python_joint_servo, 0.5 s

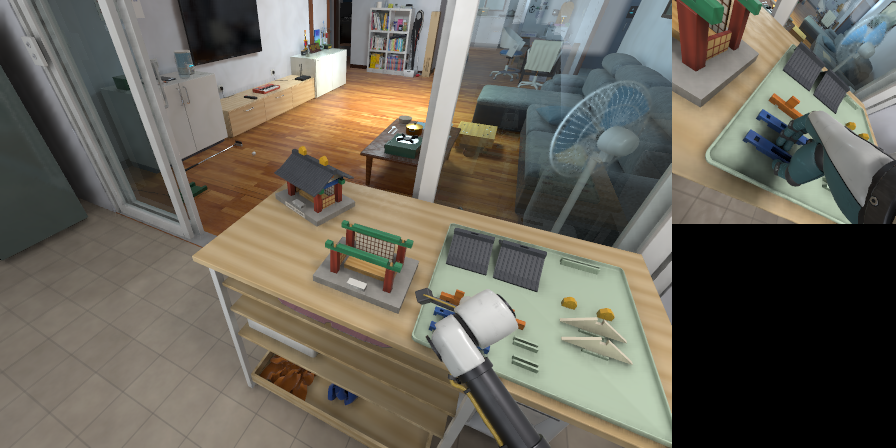R joints -2 28 117 0 -87 53, 406 -406 21, 0 0 -100, 72 -70 0, 21, tips 15 30 124, 23 66 125, 7 66 125, -10 40 65, -21 39 58. Torso joints 354. Base. Camera 91 -29 630, 77 -22 -60, -27 -96 1
arm.servo_j([-0.039, 0.496, 2.037, -0.008, -1.526, 0.920])
arm.gripper.move(0.021)
arm.move_thumb(0.015, 0.030, 0.124)
arm.move_index(0.023, 0.066, 0.125)
arm.move_middle(0.007, 0.066, 0.125)
arm.move_ring(-0.010, 0.040, 0.065)
arm.move_little(-0.021, 0.039, 0.058)
torso.move(0.354)
base.move(0.000, 0.000, 0.000)

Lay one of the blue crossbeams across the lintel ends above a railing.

arm.servo_j([-0.042, 0.495, 2.034, -0.011, -1.520, 0.920])
arm.gripper.move(0.009)
arm.move_thumb(0.015, 0.033, 0.125)
arm.move_index(0.023, 0.058, 0.125)
arm.move_middle(0.007, 0.057, 0.125)
arm.move_little(-0.021, 0.039, 0.059)
